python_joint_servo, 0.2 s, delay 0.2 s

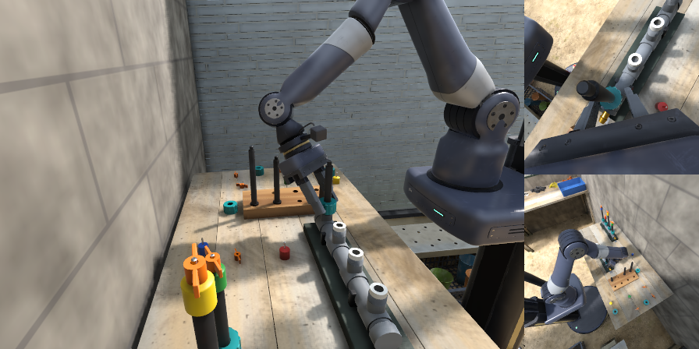R joints -2 47 84 24 76 34, 453 102 95, -40 39 -83, 70 72 0, 49. Torso joints 514. Base. Camera 628 636 401, -7 -92 -39, -99 10 -4
arm.servo_j([-0.030, 0.813, 1.459, 0.426, 1.328, 0.600])
arm.gripper.move(0.049)
torso.move(0.514)
base.move(0.000, 0.000, 0.000)

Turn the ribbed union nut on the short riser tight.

arm.servo_j([-0.210, 0.907, 1.270, 0.089, 1.550, 0.130])
